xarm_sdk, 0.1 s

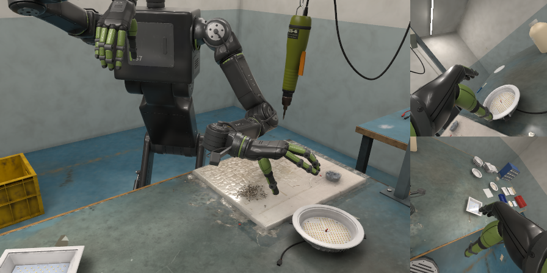R 424 45 406, 0 0 -100, 100 0 0, 96, tips 15 -12 123, 21 106 124, 4 106 125, -13 107 122, -28 104 102. L 477 479 144, 14 68 -72, -15 -71 -69, 96, tips 15 12 123, 21 -105 125, 4 -106 125, -13 -107 122, -28 -104 102. Camera 1239 382 591, -90 -15 -41, -17 99 2
right.set_servo_cartesian([424.3, 44.8, 405.9, -179.9, 0.1, 90.0])
right.set_gripper_position(850)
right.move_thumb(14.9, -12.0, 123.1)
right.move_index(21.1, 105.6, 124.2)
right.move_middle(3.9, 106.3, 125.3)
right.move_ring(-12.6, 106.7, 121.6)
right.move_little(-28.2, 104.3, 102.2)
left.set_servo_cartesian([477.3, 479.5, 144.3, -136.4, 0.3, -11.8])
left.set_gripper_position(850)
left.move_thumb(15.2, 12.4, 123.0)
left.move_index(21.0, -104.6, 124.6)
left.move_middle(4.1, -106.4, 125.1)
left.move_ring(-12.6, -106.9, 121.8)
left.move_little(-28.4, -104.5, 102.2)

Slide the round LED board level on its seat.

right.set_servo_cartesian([424.2, 44.8, 406.0, -179.9, 0.1, 90.0])
left.set_servo_cartesian([475.6, 453.5, 151.0, -135.8, 0.6, -13.8])
left.move_thumb(14.9, 12.5, 123.0)
left.move_index(21.0, -105.8, 124.4)
left.move_middle(4.2, -106.6, 124.9)
left.move_ring(-12.6, -106.6, 121.5)
left.move_little(-28.5, -104.9, 102.2)
